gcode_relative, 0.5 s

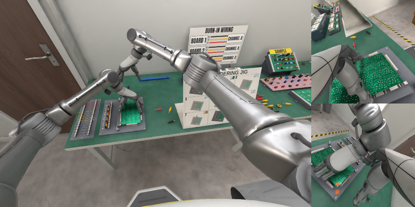R 724 55 148, -1 0 -100, -26 97 0, 104, tips 9 -10 133, 25 112 135, 7 113 135, -11 113 131. L 599 69 26, -27 11 -96, -1 99 12, 102, tips 8 14 131, 25 -108 136, 7 -100 135, -11 -101 131. Base. Camera 135 -11 597, 65 -10 -75, -15 -99 0

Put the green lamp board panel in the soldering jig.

T2 G91 G1 X0.1 Y-0.7 Z0.0 A0.0 B0.0 C0.0 S103.2
T2 M100 (thumb) 3.1 7.3 -0.4
T2 M100 (index) 0.4 -8.1 -2.1
T2 M100 (middle) -0.3 -3.8 0.0
T2 M100 (ring) 0.2 -2.8 -0.1
